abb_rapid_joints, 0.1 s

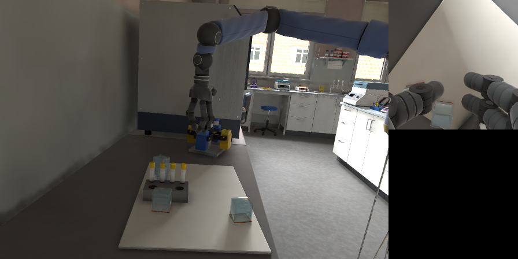R joints 106 38 -117 91 -72 12 17, 843 -291 213, 0 1 -100, -57 82 0, 23, tips 0 -23 176, 15 22 178, -15 22 178. Torso joints 824. Base. Camera 922 786 463, -6 -97 -24, -100 4 7
MoveAbsJ [105.8,38.3,-116.8,91.1,-72.4,11.7,16.9], vmax, fine, tool0;
g_MoveTo 22.8;
Set_thumb [0.0,-23.1,176.4];
Set_index [15.2,22.3,178.2];
Set_middle [-15.2,22.1,178.4];
Set_torso [824.1];
Set_base [0.0,0.0,0.0];

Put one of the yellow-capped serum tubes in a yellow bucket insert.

MoveAbsJ [103.6,32.8,-114.5,87.8,-73.0,11.7,22.5], vmax, fine, tool0;
Set_thumb [0.0,-23.3,176.2];
Set_index [15.2,21.9,177.6];
Set_middle [-15.2,22.3,178.6];
